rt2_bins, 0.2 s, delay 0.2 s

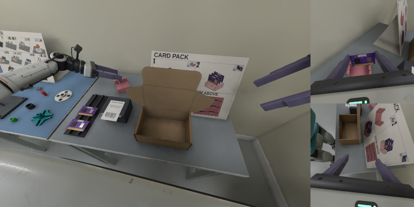R 438 -270 252, 9 53 -85, 98 -18 0, 100. L 613 345 110, 49 -71 -51, -74 -64 18, 91. Base. Camera 144 15 484, 62 13 -78, 20 -98 0

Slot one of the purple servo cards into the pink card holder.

0 128 128 128 128 128 128 56 133 124 117 123 113 126 89 128 128 128
